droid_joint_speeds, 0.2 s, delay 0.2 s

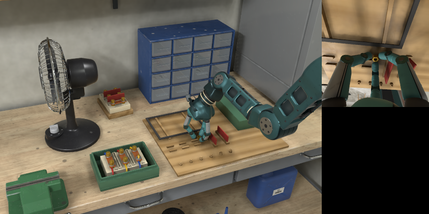R joints 28 21 78 35 -78 119, 508 -157 25, 0 0 -100, -84 -54 0, 21, tips 0 -19 152, 16 9 152, -17 10 152. Torso joints 824. Base. Camera 12 836 833, 48 -70 -53, -82 -57 2

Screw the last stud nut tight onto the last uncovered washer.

[0.00, 0.00, -0.01, 0.00, 0.00, 0.00, 0.95, 0.000, 0.015, 0.000, -0.012, -0.007, 0.000, 0.013, -0.007, 0.000, 0.000, 0.000, 0.000, 0.00]
